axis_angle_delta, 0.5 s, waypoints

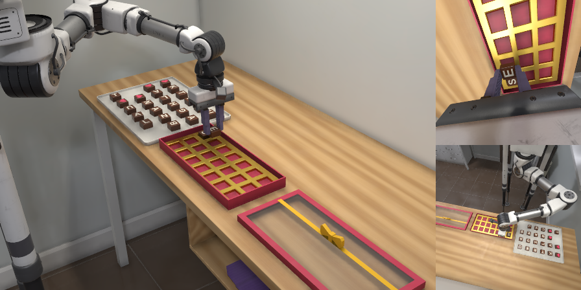R 658 -38 57, 1 -1 -100, -100 -2 -1, 29. Base. Camera 62 -1114 706, 43 76 -50, 86 -51 -4

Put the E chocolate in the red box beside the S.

position: 0.2 0.0 -1.7; rotation: -0.35 -0.09 0.93 0.3; gripper: 2.7
base: 0.0 0.0 0.0
